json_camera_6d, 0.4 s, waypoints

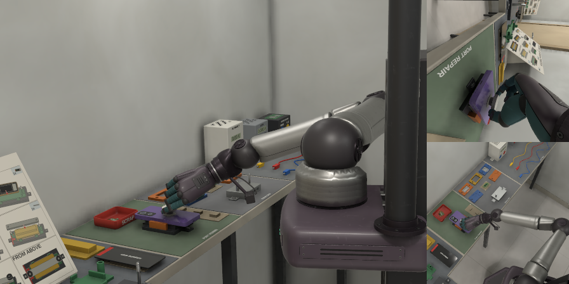R -110 168 1782, -66 48 58, -54 23 -81, 19, tips 16 23 124, 16 70 125, 7 44 70, -10 40 62, -21 39 57. Camera 638, -4 -97 -24
{"arm": {"position": [-0.110, 0.168, 1.782], "rotation": [0.520, 0.847, -0.113, -0.542, 0.225, -0.809], "gripper": 0.019, "thumb": [0.016, 0.023, 0.124], "index": [0.016, 0.070, 0.125], "middle": [0.007, 0.044, 0.070], "ring": [-0.010, 0.040, 0.062], "little": [-0.021, 0.039, 0.057]}}

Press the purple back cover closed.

{"arm": {"position": [-0.110, 0.165, 1.782], "rotation": [0.521, 0.846, -0.112, -0.542, 0.226, -0.810], "gripper": 0.004, "thumb": [0.016, 0.037, 0.121], "index": [0.017, 0.056, 0.122], "middle": [0.007, 0.044, 0.065], "ring": [-0.009, 0.041, 0.057], "little": [-0.021, 0.040, 0.053]}}
